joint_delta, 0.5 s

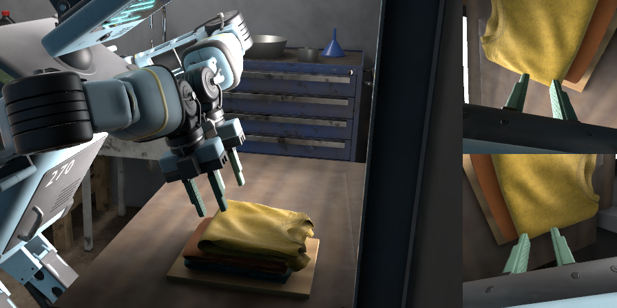R joints 148 35 -105 126 87 -75 -2, 461 -110 142, 35 5 -94, 94 5 35, 33. L joints 147 17 -103 115 90 -77 12, 461 20 141, 35 0 -94, -94 -7 -35, 33. Torso joints 336. Base. Camera 738 -1032 575, -24 92 -32, 97 26 1

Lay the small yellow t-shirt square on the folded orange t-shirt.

R484501475577408510595500 L490482477566426508599497 B500500500
